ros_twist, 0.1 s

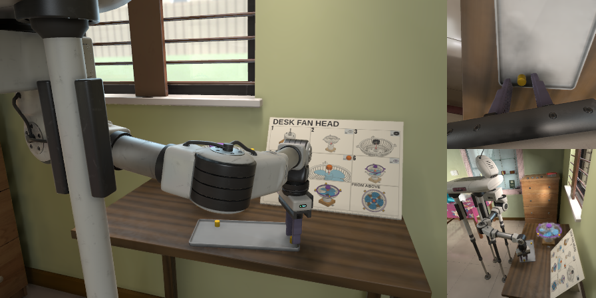R 529 -428 787, 0 0 -100, 89 45 0, 34. Base. Camera -284 -505 1234, 92 30 -26, 30 -95 -2

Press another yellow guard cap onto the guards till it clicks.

twist: {linear: {x: 0.000, y: 0.001, z: -0.006}, angular: {x: 0.00, y: 0.00, z: 0.00}}
gripper: {position: 0.000}
cmd_vel: {linear: {x: 0.000, y: 0.000}, angular: {z: 0.00}}
